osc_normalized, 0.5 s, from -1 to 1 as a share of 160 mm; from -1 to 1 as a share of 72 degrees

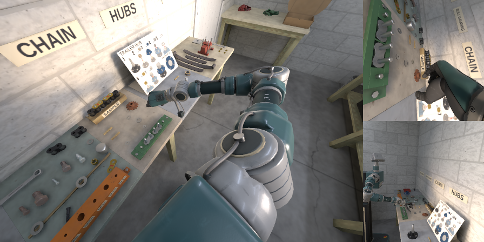R 546 -252 109, 60 -9 -80, 37 91 18, 26, tips 15 18 125, 15 75 125, 7 43 74, -10 40 66, -22 39 59. Base. Camera 104 -53 637, 40 -37 -84, -68 -73 0

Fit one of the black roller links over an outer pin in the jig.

[0.100, -0.069, 0.004, 0.008, -0.003, -0.045, 0.47, 0.000, 0.000, 0.000, 0.000, 0.000, 0.000, 0.000, 0.000, 0.000, 0.000, 0.000, 0.000, 0.000, 0.000, 0.000, 0.000, 0.000, 0.000]
